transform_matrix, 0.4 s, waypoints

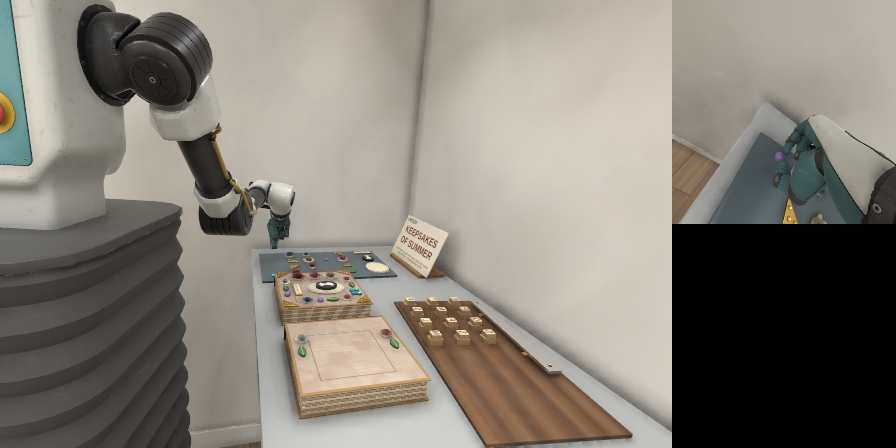R 625 -221 36, -1 0 -100, 97 25 -1, 2, tips 17 34 106, 18 58 108, 6 44 68, -10 42 60, -21 40 54. Base. Camera -509 -427 398, 97 0 -23, 1 -100 5
matrix: -0.252 0.968 -0.005 0.625 0.968 0.252 -0.002 -0.221 -0.001 -0.006 -1.000 0.036; gripper: 0.002; thumb: 0.017 0.034 0.106; index: 0.018 0.058 0.108; middle: 0.006 0.044 0.068; ring: -0.010 0.042 0.060; little: -0.021 0.040 0.054
base: 0.000 0.000 0.000

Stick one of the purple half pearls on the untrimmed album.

matrix: -0.075 0.997 -0.005 0.569 0.997 0.075 0.000 -0.268 0.000 -0.005 -1.000 0.077; gripper: 0.000; thumb: 0.018 0.036 0.105; index: 0.019 0.054 0.106; ring: -0.010 0.042 0.059
